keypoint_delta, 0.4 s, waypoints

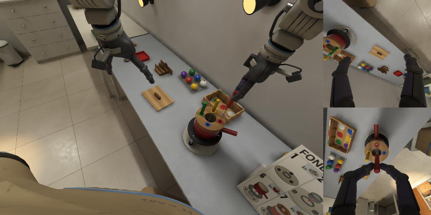R 244 320 316, -14 99 8, -52 0 -86, 9, tips 0 -13 146, 0 12 146. L -102 272 356, 8 97 23, -95 0 31, 126, tips 0 74 146, 0 -74 147. Base. Camera 1464, 0 77 63, 100 0 0

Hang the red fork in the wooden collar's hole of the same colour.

R501506500495500493504500508t500512495i500482491 L501500499t500500500i500500500
